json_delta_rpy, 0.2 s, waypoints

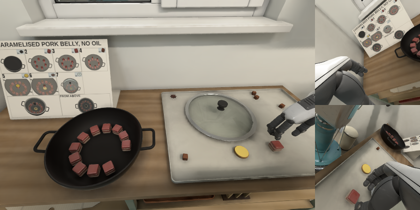R 289 -509 80, -6 -13 -99, 38 91 -14, 39, tips 15 19 124, 21 74 126, 4 74 125. L 410 330 264, 0 0 -100, -100 0 0, 96, tips 15 12 123, 21 -106 124, 4 -106 125. Base. Head -26 42. Camera 218 -36 437, 67 -32 -66, -43 -90 0

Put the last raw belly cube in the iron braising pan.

{"right": {"position": {"x": -1.0, "y": 1.5, "z": -24.3}, "rotation": {"roll": 0.0, "pitch": -0.1, "yaw": 0.0}, "thumb": {"thumb_x": 0.1, "thumb_y": -0.1, "thumb_z": 0.0}, "index": {"index_x": 0.0, "index_y": 0.1, "index_z": 0.0}, "middle": {"middle_x": 0.0, "middle_y": -0.1, "middle_z": 0.0}}, "left": {"position": {"x": 0.0, "y": -0.1, "z": 0.0}}, "head": {"pan": 0.2, "tilt": 0.1}}
